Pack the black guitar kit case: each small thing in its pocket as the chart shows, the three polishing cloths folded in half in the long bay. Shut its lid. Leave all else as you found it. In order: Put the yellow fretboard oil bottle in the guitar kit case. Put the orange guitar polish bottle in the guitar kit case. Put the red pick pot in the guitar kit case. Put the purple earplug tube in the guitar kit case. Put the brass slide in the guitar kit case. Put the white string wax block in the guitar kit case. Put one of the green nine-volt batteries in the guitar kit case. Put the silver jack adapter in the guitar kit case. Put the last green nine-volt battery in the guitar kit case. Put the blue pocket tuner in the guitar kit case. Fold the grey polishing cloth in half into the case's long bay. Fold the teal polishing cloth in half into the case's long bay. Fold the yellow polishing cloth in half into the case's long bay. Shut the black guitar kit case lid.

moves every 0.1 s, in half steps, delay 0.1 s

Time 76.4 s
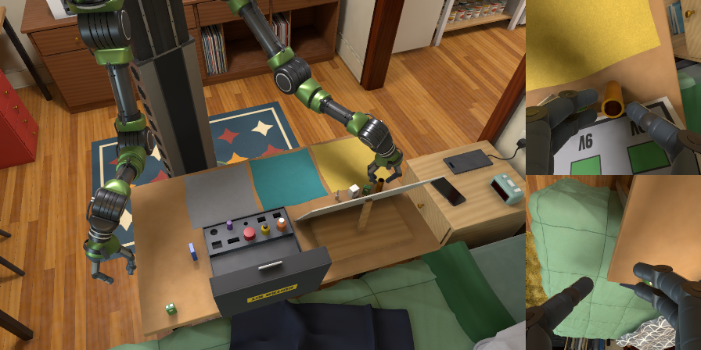C551 R386764377517595474583500556041t500470646i512529647m488529647e383736487 L598783473500600500599500484028t500522644i512476646m488476646e517710537

hold
L494498507
hold
L494498507
Lt500496500i500504500m500504500
Li500505500m500505500
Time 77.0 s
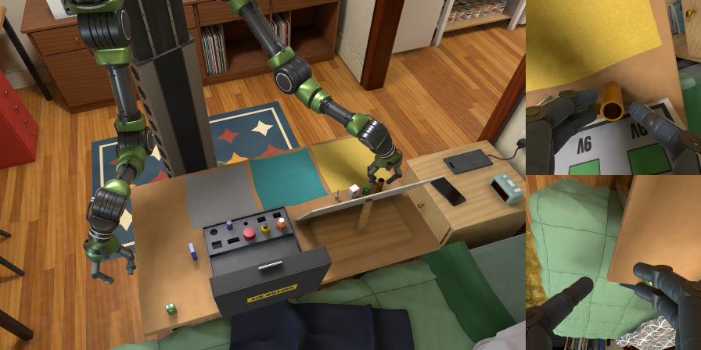C551 R386764377517595474583500556041t500470646i512529647m488529647e383736487 L599783473500600500599500484031t500525645i512476647m488476647e517710537

Lt500496500i500505500m500505500
Lt500496500i500505500m500505500
Lt500496500i500505500m500505500
Lt500496500i500505500m500505500
Lt500496500i500505500m500505500
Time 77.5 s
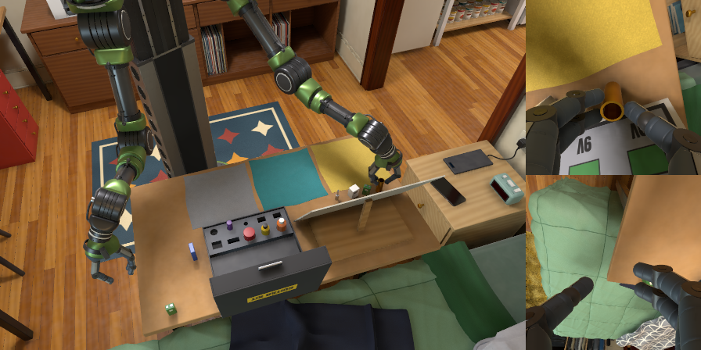C551 R386764377517595474583500556041t500470646i512529647m488529647e383736487 L599783473500600500599500484018t500519645i512484647m488483647e517710537

Lt500501500i500505500m500501500
Lt500498499i500501499m500502499
Lt500495498i500503498m500504498
Lt500491497i500504498m500505498
Lt500494498i500503499m500504499
